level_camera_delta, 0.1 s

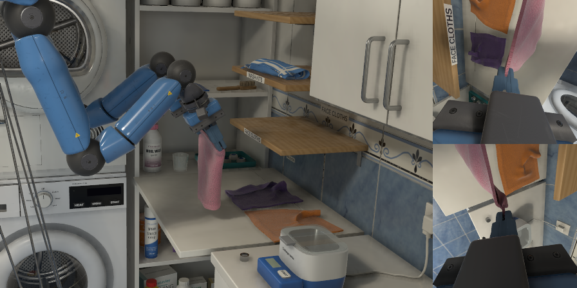R 24 402 1547, 48 87 15, 82 -50 27, 3. L -39 401 1728, 48 86 15, -82 50 -28, 3. Base. Camera 677, 1 25 97, 100 -3 0

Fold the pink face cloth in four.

R502500494500500500502 L499500502500500500497 B500500500
